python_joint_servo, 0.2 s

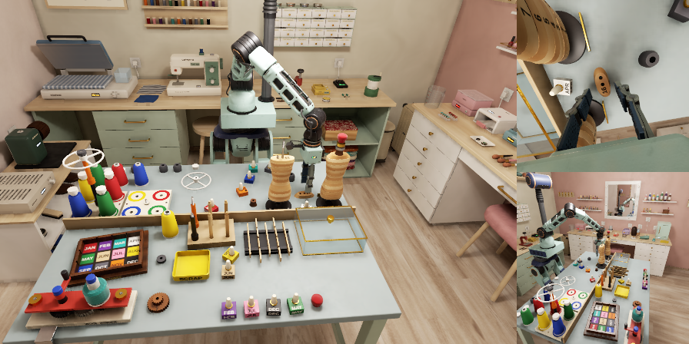R joints 3 51 43 95 -42 51 -36, 504 237 925, 0 0 -100, -100 -5 0, 54. Torso joints 420. Base. Camera 1508 -73 1683, -82 9 -57, 9 100 3
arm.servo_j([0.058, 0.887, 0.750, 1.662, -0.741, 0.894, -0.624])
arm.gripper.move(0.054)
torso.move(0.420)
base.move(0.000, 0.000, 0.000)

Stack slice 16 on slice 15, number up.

arm.servo_j([0.057, 0.924, 0.745, 1.663, -0.780, 0.871, -0.601])
arm.gripper.move(0.049)
torso.move(0.419)
